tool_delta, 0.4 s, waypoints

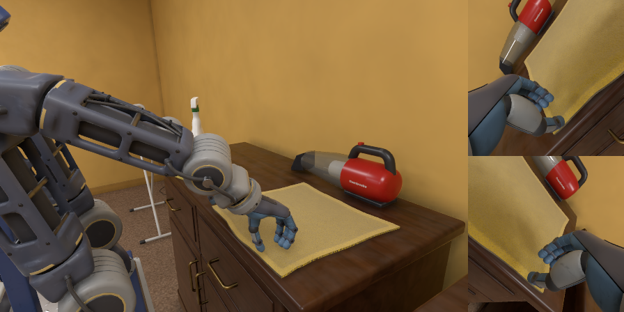R 52 306 452, 4 100 2, 90 -5 43, 26, tips 12 20 105, 18 58 105, 3 59 105, -10 59 102. L -52 306 660, 4 100 2, -90 5 -43, 26, tips 13 -20 104, 18 -58 105, 3 -59 105, -10 -59 102. Camera 348, -1 28 96, 100 5 0

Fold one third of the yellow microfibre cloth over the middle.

R500498523500500500501t500499500i500501500m500500500r500500500 L501500511500500500501t500500500i500499500m500500500r500500500
